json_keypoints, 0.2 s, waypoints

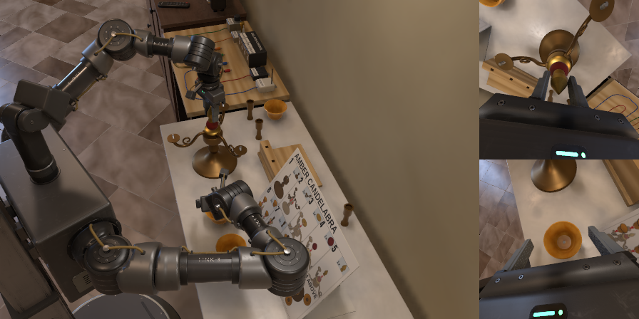R 465 -100 107, 32 56 -76, 86 -51 -1, 108. L 614 132 230, 0 -1 -100, 3 100 -1, 35. Base. Camera -23 -842 1215, 42 55 -72, 79 -62 -1
{"right": {"points": [425.9, -167.8, 198.2, 409.8, -68.0, 107.3, 519.9, -132.8, 106.5]}, "left": {"points": [614.1, 133.1, 350.3, 614.5, 159.7, 230.0, 612.8, 104.3, 230.5]}, "base": [0.0, 0.0, 0.000]}

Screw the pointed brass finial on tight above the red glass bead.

{"right": {"points": [426.8, -167.9, 198.4, 410.7, -68.1, 107.5, 520.8, -132.9, 106.7]}, "left": {"points": [613.8, 133.3, 351.3, 611.6, 142.2, 231.2, 615.4, 122.1, 231.4]}, "base": [0.2, 0.0, 0.000]}
